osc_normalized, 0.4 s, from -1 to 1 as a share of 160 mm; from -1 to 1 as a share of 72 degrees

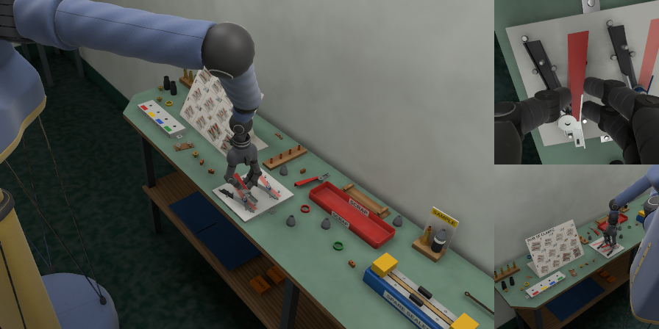R 289 -780 70, 3 -4 -100, 59 -81 5, 10, tips 0 -16 176, 15 16 178, -15 16 178. Base. Camera -939 -1015 1163, 77 14 -63, 20 -98 2

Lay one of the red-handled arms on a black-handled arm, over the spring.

[0.001, 0.000, -0.071, 0.000, 0.000, 0.000, 1.00, 0.000, -0.006, 0.005, 0.000, 0.000, 0.000, 0.000, -0.008, -0.001, 0.000, 0.000, 0.000]
